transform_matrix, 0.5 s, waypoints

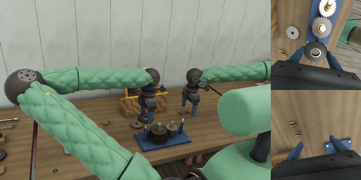R 661 -194 91, 0 0 -100, -100 0 0, 91. L 568 107 154, 0 0 -100, -100 -1 0, 74. Base. Camera -244 484 768, 83 -32 -47, -33 -94 6
right matrix: 0.004 -1.000 -0.002 0.661 -1.000 -0.004 -0.002 -0.194 0.002 0.002 -1.000 0.091; gripper: 0.091
left matrix: 0.008 -1.000 0.000 0.568 -1.000 -0.008 0.004 0.107 -0.004 0.000 -1.000 0.154; gripper: 0.074
base: 0.000 0.000 0.000

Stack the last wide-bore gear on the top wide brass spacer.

right matrix: 0.003 -1.000 -0.004 0.660 -1.000 -0.003 -0.006 -0.195 0.006 0.004 -1.000 0.091
left matrix: 0.009 -1.000 0.002 0.561 -1.000 -0.009 0.006 0.035 -0.006 -0.002 -1.000 0.144; gripper: 0.064
base: 0.000 0.000 0.001
